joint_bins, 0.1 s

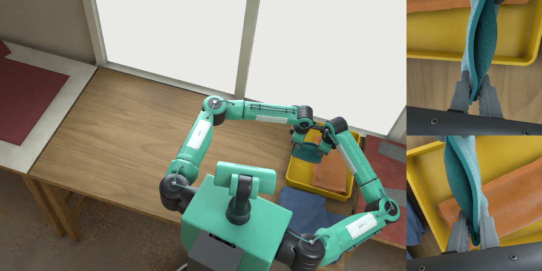R joints 75 34 -66 92 -103 100 142, 648 -166 176, 7 8 -99, 100 3 7, 12. L joints 93 8 -91 77 90 -84 -20, 640 -65 173, 7 -7 -99, -100 -2 -7, 12. Torso joints 606. Base. Camera -589 -156 1780, 54 25 -81, 45 -89 3

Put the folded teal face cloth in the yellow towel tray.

129 129 128 121 128 127 116 15 129 120 127 115 129 128 127 16 127 128 128 128
